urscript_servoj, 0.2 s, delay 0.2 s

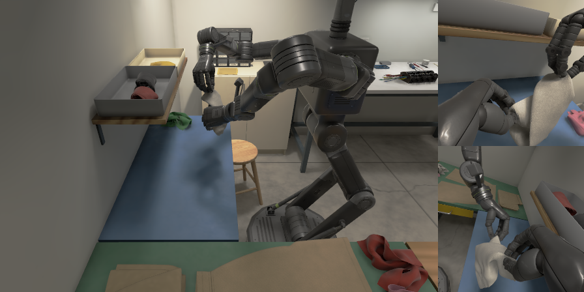R joints 74 32 -57 94 97 -76 -6, 456 -36 1121, -20 16 -97, 39 92 7, 1, tips 17 41 122, 21 57 125, 4 57 125, -12 53 122, -28 55 110. L joints 118 38 -147 122 164 25 3, 446 62 1032, 2 -72 -69, -100 1 -4, 0, tips 15 -42 123, 21 -55 125, 4 -54 124, -13 -51 122, -28 -53 109. Torso joints 369. Base. Camera 431 1033 1538, -1 -84 -55, -100 1 0
servoj([1.2836, 0.5634, -0.9899, 1.6364, 1.6854, -1.3237, -0.1046]) # right
rq_move(252) # right
set_thumb([0.017, 0.041, 0.122]) # right
set_index([0.021, 0.057, 0.125]) # right
set_middle([0.004, 0.057, 0.125]) # right
set_ring([-0.012, 0.053, 0.122]) # right
set_little([-0.028, 0.055, 0.110]) # right
servoj([2.0663, 0.6714, -2.5581, 2.1316, 2.8643, 0.4393, 0.0444]) # left
rq_move(255) # left
set_thumb([0.015, -0.042, 0.123]) # left
set_index([0.021, -0.055, 0.125]) # left
set_middle([0.004, -0.054, 0.124]) # left
set_ring([-0.013, -0.051, 0.122]) # left
set_little([-0.028, -0.053, 0.109]) # left
set_torso([0.369])
set_base([0.000, 0.000, 0.0000])

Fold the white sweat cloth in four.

servoj([1.2825, 0.5656, -0.9889, 1.6405, 1.6860, -1.3239, -0.1047]) # right
rq_move(255) # right
set_thumb([0.017, 0.049, 0.119]) # right
set_index([0.020, 0.051, 0.123]) # right
set_middle([0.004, 0.055, 0.124]) # right
servoj([2.0656, 0.6719, -2.5573, 2.1318, 2.8636, 0.4392, 0.0444]) # left
set_thumb([0.016, -0.051, 0.119]) # left
set_index([0.021, -0.048, 0.122]) # left
set_middle([0.004, -0.053, 0.124]) # left
set_base([0.000, 0.000, -0.0001])
